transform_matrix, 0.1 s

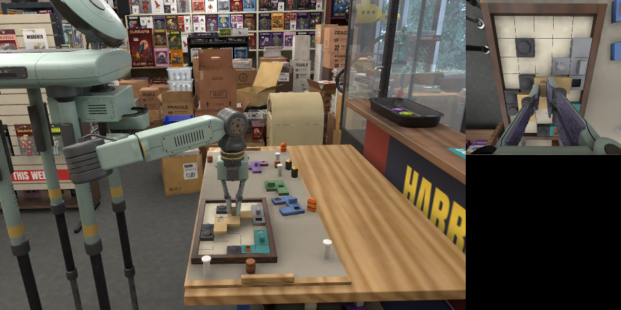R 565 -236 71, 0 0 -100, 100 -1 0, 11. Base. Camera 565 -1132 550, 0 94 -34, 100 -1 -2
matrix: 0.010 1.000 -0.001 0.565 1.000 -0.010 -0.002 -0.236 -0.002 -0.001 -1.000 0.071; gripper: 0.011
base: 0.000 0.000 0.000

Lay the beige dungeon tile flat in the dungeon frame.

matrix: 0.010 1.000 -0.001 0.565 1.000 -0.010 -0.002 -0.236 -0.002 -0.001 -1.000 0.069; gripper: 0.000
